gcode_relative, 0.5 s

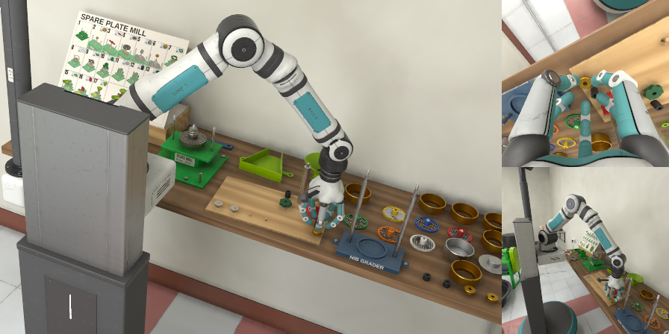R 357 -478 61, 1 0 -100, 98 18 1, 39, tips 0 -28 147, 26 -8 146, 16 22 146, -16 22 146, -26 -9 146. Base. Camera -1106 -655 1119, 82 22 -53, 34 -93 13

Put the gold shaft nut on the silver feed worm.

G91 G1 X0.5 Y-0.4 Z-33.7 A0.3 B0.4 C0.3 S39.1
